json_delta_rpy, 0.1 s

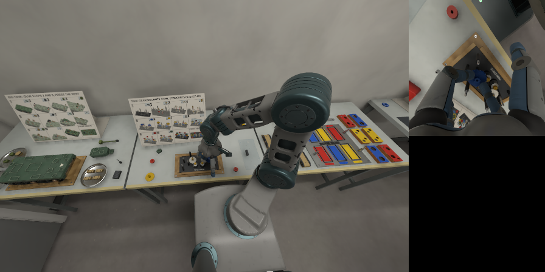R 338 109 95, 0 0 -100, -10 99 0, 22, tips 0 -20 157, 97 0 156, 0 22 158, -99 0 155. Base. Camera 12 158 754, 58 -4 -82, -7 -100 0

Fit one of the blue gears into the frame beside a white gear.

{"arm": {"position": {"x": 0.0, "y": 0.0, "z": -6.6}, "grip": 0.05}}
